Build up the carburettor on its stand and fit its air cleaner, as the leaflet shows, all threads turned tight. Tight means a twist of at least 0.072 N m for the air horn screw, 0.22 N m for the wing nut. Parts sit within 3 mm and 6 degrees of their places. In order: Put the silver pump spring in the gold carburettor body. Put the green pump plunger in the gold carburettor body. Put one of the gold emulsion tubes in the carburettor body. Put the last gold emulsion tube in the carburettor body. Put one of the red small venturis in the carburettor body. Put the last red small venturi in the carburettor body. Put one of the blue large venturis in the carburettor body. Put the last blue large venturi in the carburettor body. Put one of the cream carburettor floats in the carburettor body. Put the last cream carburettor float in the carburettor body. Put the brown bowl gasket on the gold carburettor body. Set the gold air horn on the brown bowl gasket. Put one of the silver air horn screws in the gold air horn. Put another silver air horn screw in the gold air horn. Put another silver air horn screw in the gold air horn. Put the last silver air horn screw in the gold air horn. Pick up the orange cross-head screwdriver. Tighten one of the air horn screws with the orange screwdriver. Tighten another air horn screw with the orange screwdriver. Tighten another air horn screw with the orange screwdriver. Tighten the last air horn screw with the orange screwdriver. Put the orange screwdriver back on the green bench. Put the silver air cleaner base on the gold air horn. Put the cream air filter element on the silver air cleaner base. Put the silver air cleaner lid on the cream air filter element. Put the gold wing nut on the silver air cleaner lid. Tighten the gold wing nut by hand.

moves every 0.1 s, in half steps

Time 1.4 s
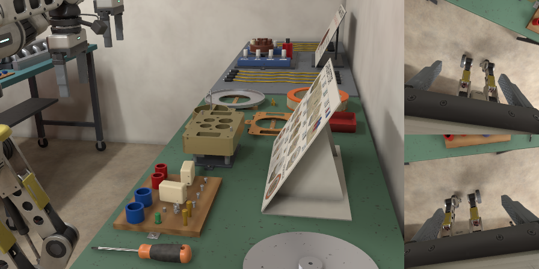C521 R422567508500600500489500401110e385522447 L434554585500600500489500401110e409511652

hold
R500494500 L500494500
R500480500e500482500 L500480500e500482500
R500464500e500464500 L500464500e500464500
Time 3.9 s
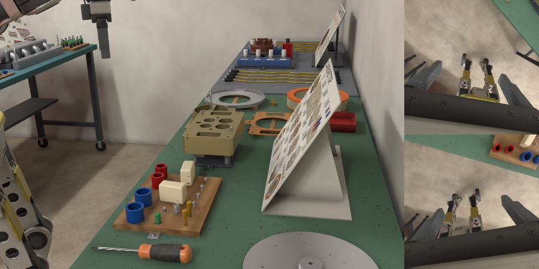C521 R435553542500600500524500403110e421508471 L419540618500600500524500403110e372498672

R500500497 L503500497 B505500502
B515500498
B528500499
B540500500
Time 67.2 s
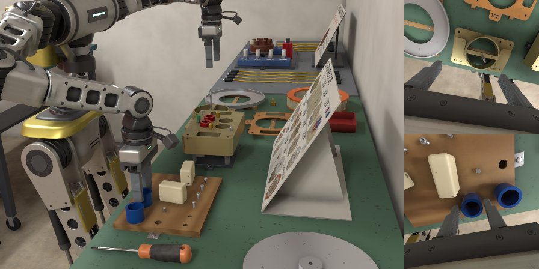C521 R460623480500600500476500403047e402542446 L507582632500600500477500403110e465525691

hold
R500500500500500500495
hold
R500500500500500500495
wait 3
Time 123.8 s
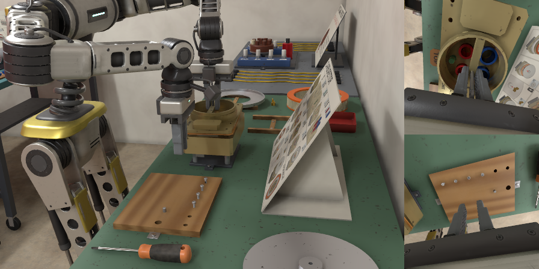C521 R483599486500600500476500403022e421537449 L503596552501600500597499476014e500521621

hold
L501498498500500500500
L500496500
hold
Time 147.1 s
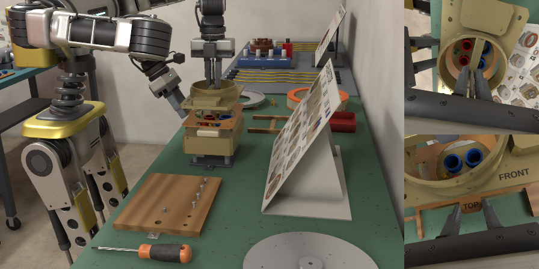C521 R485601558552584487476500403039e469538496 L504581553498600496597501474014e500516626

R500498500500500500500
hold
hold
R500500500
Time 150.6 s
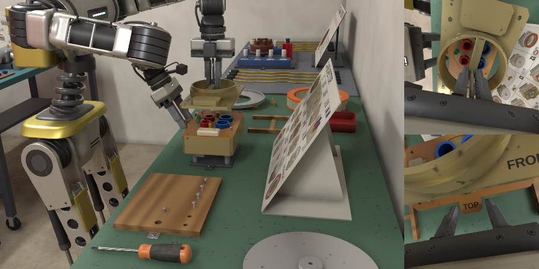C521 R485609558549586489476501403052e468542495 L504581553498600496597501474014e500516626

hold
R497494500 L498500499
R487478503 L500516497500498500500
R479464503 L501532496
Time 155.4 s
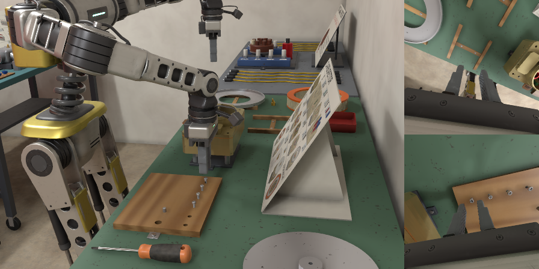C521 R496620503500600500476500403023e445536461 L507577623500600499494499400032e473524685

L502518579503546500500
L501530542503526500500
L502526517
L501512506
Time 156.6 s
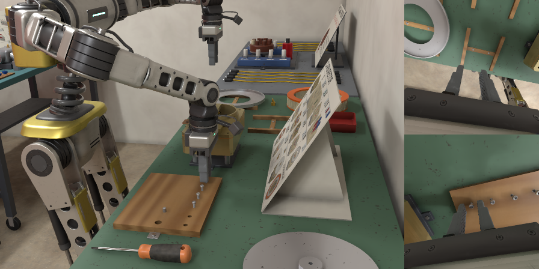C521 R496626503500600500476500403023e445539462 L507582632500600500476500403032e465527691

hold
hold
R500500500499500502495
hold
hold
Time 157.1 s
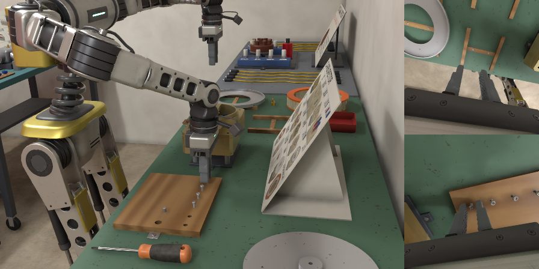C521 R496626503499600500476500403018e446539462 L507582632500600500476500403032e465527691

R500500500500500500495
hold
R500500500501500498496
hold
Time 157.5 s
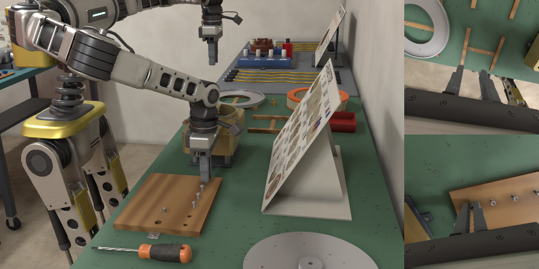C521 R496626503500600500476500403009e446539462 L507582632500600500476500403032e465527691

R498500499500500500497
hold
R500500500
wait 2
R500484500
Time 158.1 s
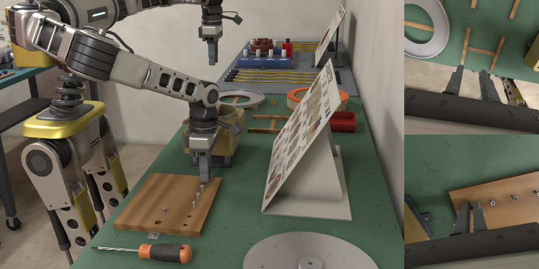C521 R496626503500600500476500403008e446539462 L507582632500600500476500403032e465527691

R500468500
R502452501
R500440503
R503420503
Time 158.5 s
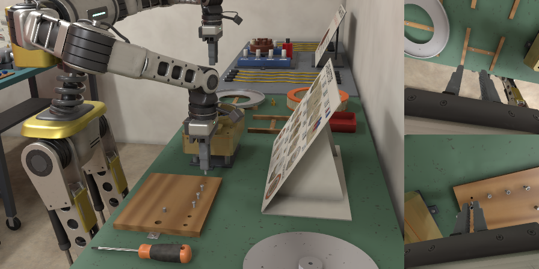C521 R496616503500600500476500403008e444535460 L507582632500600500476500403032e465527691

R504406511e497452497 Le501500498
R513412534
R523430560
R532450581
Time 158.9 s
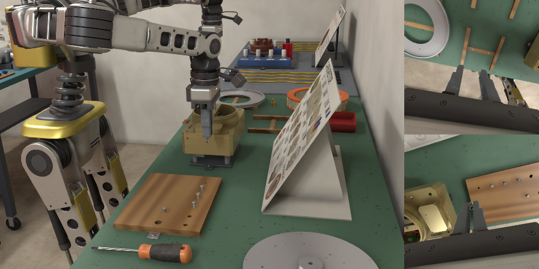C521 R499597511500600500476500403008e447526463 L507582632500600500476500403032e465527691

R537466590
R538472593
R538472593
R538472593
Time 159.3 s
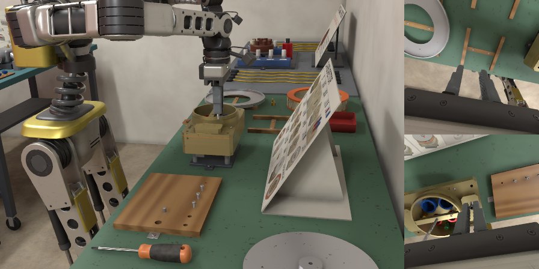C521 R507590531500600500476500403008e460524478 L507582632500600500476500403032e465527691

R538472593e545484581
R538472593
R538472593
R536472592
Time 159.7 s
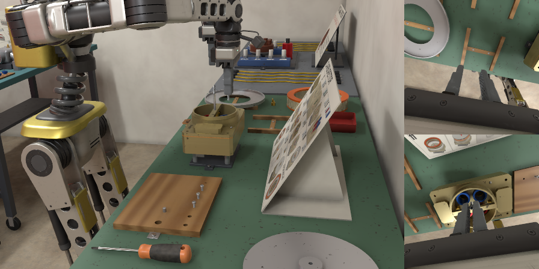C521 R515584552499600500476500403008e469521497 L507582632500600500476500403032e465527691

R536474592
R532486583
R528502573
R520526545
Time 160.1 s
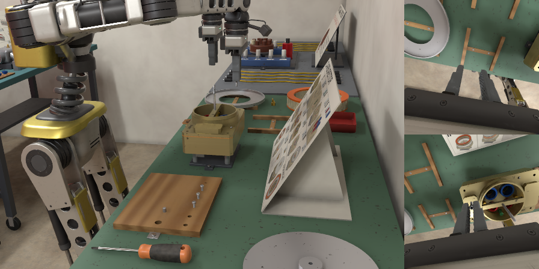C521 R522581571499600500476500403008e473522518 L507582632500600500476500403032e465527691

R511546522
R505556507
R502556501
R501552498
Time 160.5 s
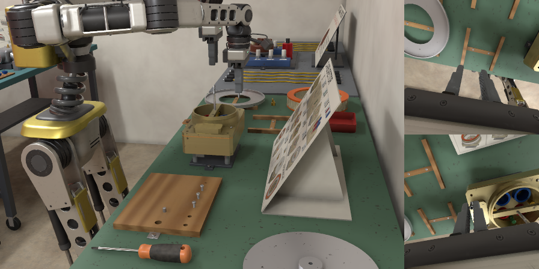C521 R523592574499600500476500403008e473529523 L507582632500600500476500403032e465527691

R500544500
R498526499
R500508500
hold
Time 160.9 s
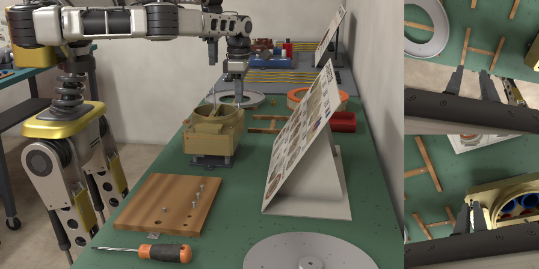C521 R523598574500600500476500403008e473532523 L507582632500600500476500403032e465527691

R500500500
hold
R501502498
R501506498
hold
R502504501
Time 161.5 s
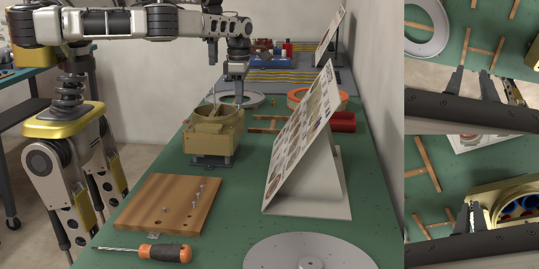C521 R523599573500600500476500403008e473533523 L507582632500600500476500403032e465527691

R502504501
R500506500
R500506500
R500506500
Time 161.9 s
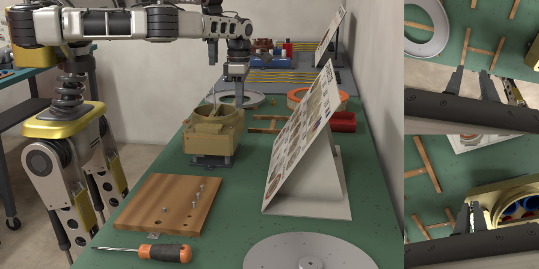C521 R523600573500600500476500403008e473533523 L507582632500600500476500403032e465527691

R500508500
R500510500
R500510500
R500512500
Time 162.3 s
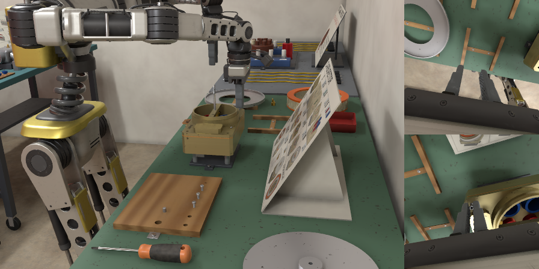C521 R524602573500600500476500403008e473534524 L507582632500600500476500403032e465527691

R500512500
hold
R500502500
hold
hold
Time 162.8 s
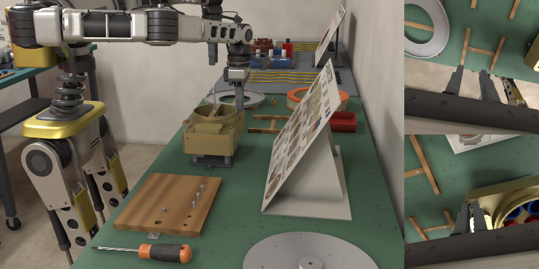C521 R523604573500600500476500403008e473535524 L507582632500600500476500403032e465527691

R500502500500500500506
hold
R500500500
hold
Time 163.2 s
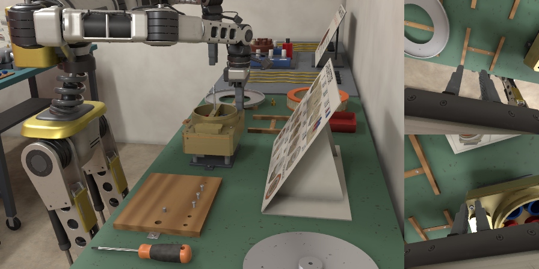C521 R523604573500600500476500403014e473535524 L507582632500600500476500403032e465527691

R500490500
R500466500
R498442496
R494422485
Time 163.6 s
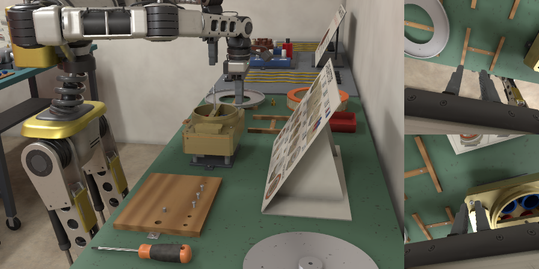C521 R523597573500600500476500403014e473531522 L507582632500600500476500403032e465527691

R488424467
R475460438
R467498414500500500503
R465516404
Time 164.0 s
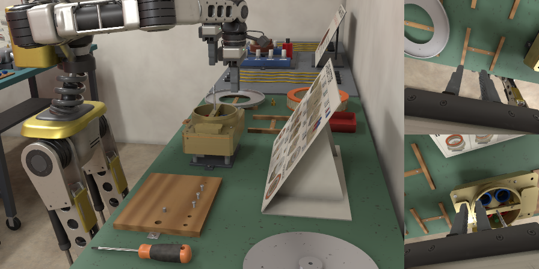C521 R519587560501600500476500403017e472524506 L507582632500600500476500403032e465527691

R462522404e474494406
R464522406
R465522404
R465522404
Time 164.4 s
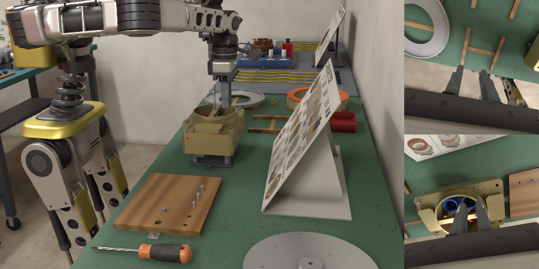C521 R511592539501600500476500403017e464524485 L507582632500600500476500403032e465528691

R462522404
R464520406
R464522406499500502503
R464522406
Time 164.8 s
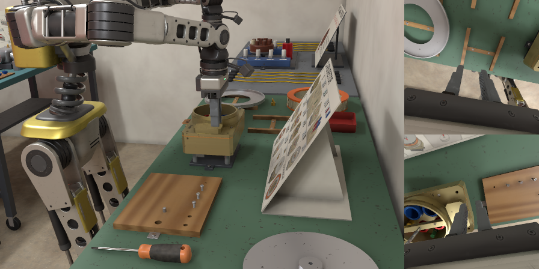C521 R503597518500600500476500403021e453526468 L507582632500600500476500403032e465528691

R464522406
R465528407e440508451
R468540417e448512463
R479564444e471524479
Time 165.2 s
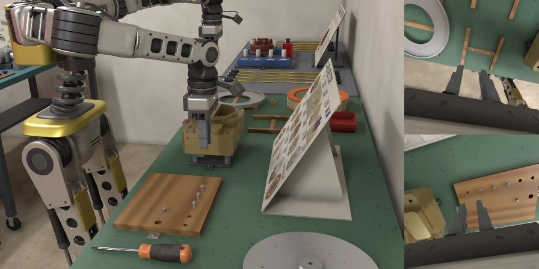C521 R496603497500600500476500403020e439528457 L507582632500600500476500403032e465526691

R488582470e489536494
R497572487e503532503
R498554499e508524506
R500526503e505510504
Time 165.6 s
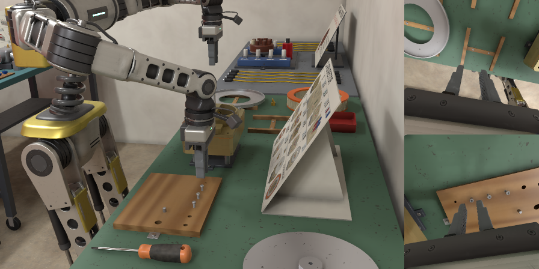C521 R494619493500600500477500403020e439535457 L507582632500600500476500403032e465527691

R502506501e502500501
Re498500499
hold
hold
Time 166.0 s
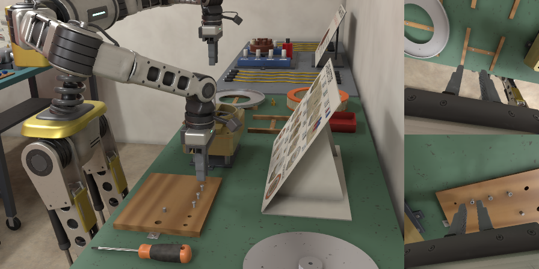C521 R494620494500600500476500403020e439535457 L507582632500600500476500403032e465527691

R498512499
R498524499
R498528499
R500524500
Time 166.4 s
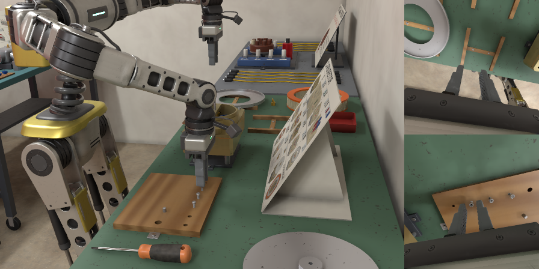C521 R494624493500600500476500403020e440537458 L507582632500600500476500403032e465527691

R500516500
hold
R500500500
R500498500500500500495
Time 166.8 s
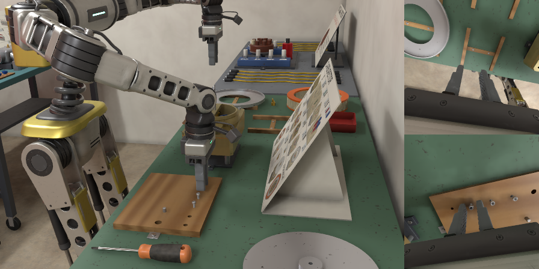C521 R494626493500600500476500403020e440538458 L507582632500600500476500403032e465527691

hold
R500500500500500500495
hold
R500500500500500500497
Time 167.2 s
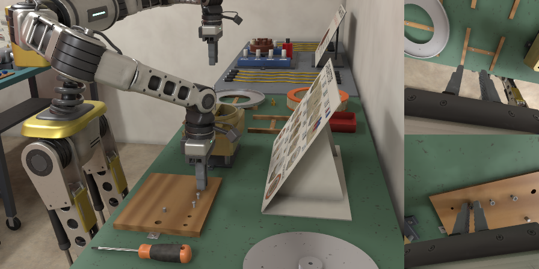C521 R494626493500600500476500403010e440538458 L507582632500600500476500403032e465527691

hold
hold
hold
R500486500500500500497
R500468500500500500505
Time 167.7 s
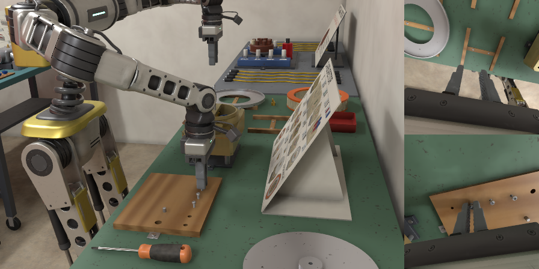C521 R494625493500600500476500403008e440538458 L507582632500600500476500403032e465527691

R500452500
R499440502
R499420507e491460492 Le500502500
R502408520e497454497 Le500504500
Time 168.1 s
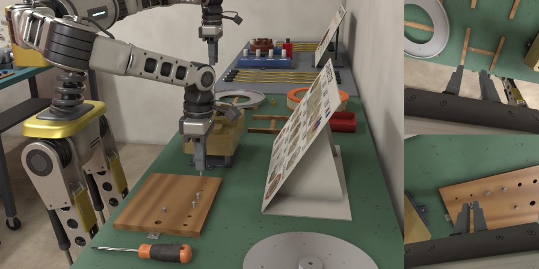C521 R494611494500600500476500403009e438531456 L507582632500600500476500403032e465527691

R502422548 Le498492499
R503444578
R506458593
R505466598
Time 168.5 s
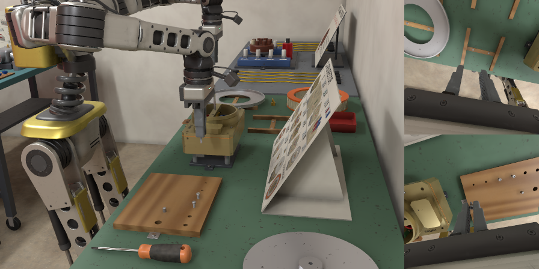C521 R494597509500600499476499403009e444525460 L507582632500600500476500403032e465526691

R504470599
R506472600e555482556
R506470600e551480557
R506470600e549482563
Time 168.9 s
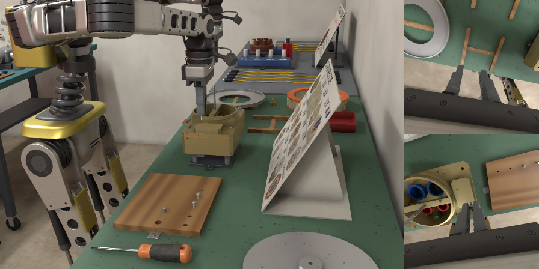C521 R495590531500600499476499403009e456521473 L507582632500600500476500403032e465526691

R506470600e545484565
R507470599e541482570
R505470598
R504470599
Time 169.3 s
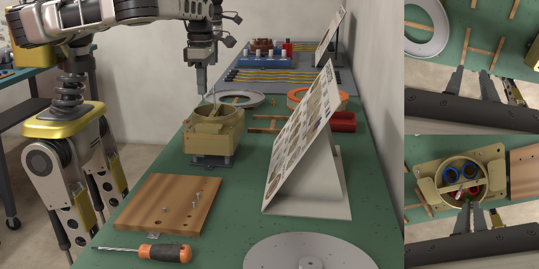C521 R496583553500600499476499403009e465518489 L507582632500600500476500403032e465526691

R506472600
R505474598
R504492583
R504514565
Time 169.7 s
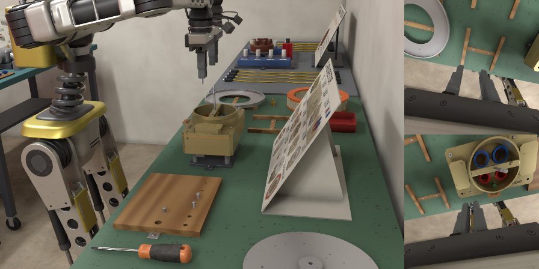C521 R497579574499600499476499403009e471516508 L507582632500600500476500403032e465526691

R504536539
R502550517
R501556506
R499556502
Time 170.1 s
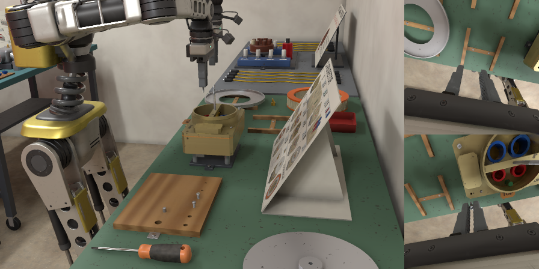C521 R497589580500600499476499403009e472522514 L507582632500600500476500403032e465526691

R500552500
R501546498
R500526500
R500508500
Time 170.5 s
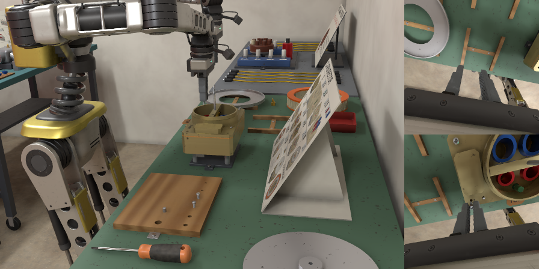C521 R497598580500600500476500403009e473527514 L507582632500600500476500403032e465526691

hold
hold
hold
R501502498493500502500
R501506498489500504500
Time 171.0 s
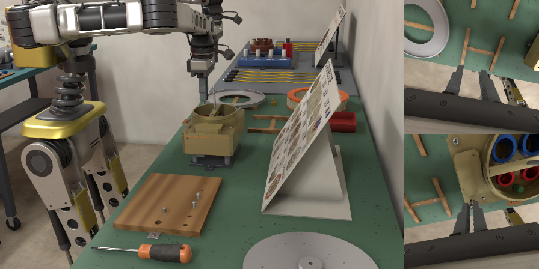C521 R497598580499600498476497403009e473527515 L507582632500600500476500403032e465526691

R500506500492500504500
R500506500
hold
R500504500
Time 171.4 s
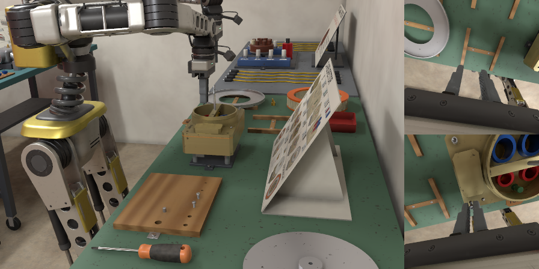C521 R497599580497600494477493403009e473528518 L507582632500600500476500403032e465526691

R500506500
R500506500
R500508500
R500510500
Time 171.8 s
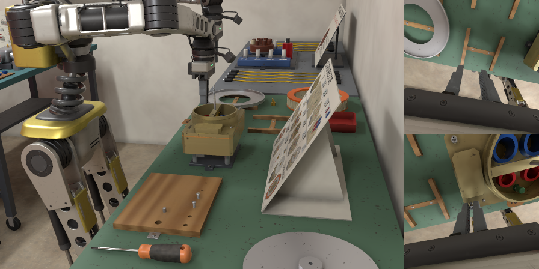C521 R497601580497600494476494403009e473528518 L507582632500600500476500403032e465526691

R500510500
R500510500
R500512500
R500508500
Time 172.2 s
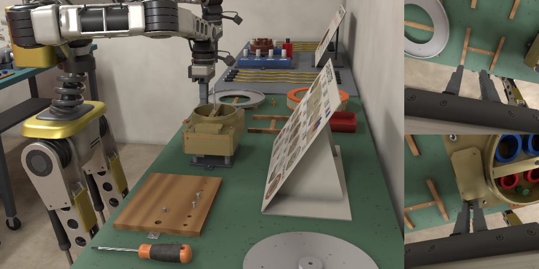C521 R497603580498600494476493403009e473530518 L507582632500600500476500403032e465526691

hold
hold
R500500500500500500510
R500500500500500500506
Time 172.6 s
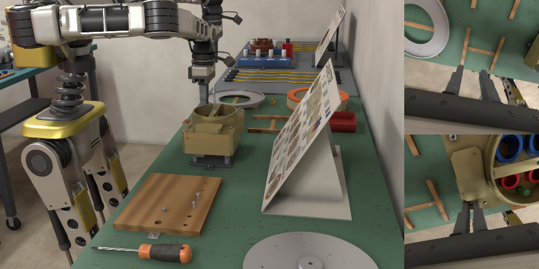C521 R497604580498600494476494403016e473530518 L507582632500600500476500403032e465526691

hold
hold
R500492500
R500468500
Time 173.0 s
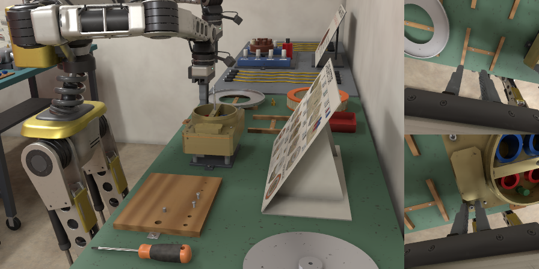C521 R497603580498600494476494403015e473530518 L507582632500600500476500403032e465526691

R500440497
R500420484
R497424466
R495460434e486464432
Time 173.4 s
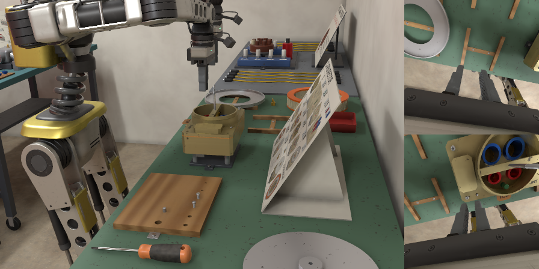C521 R497588576498600494476494403015e472521513 L507582632500600500476500403032e465526691

R494496407501500498500
R493512398503500500500
R493518398502500501503
R492520400502500501500
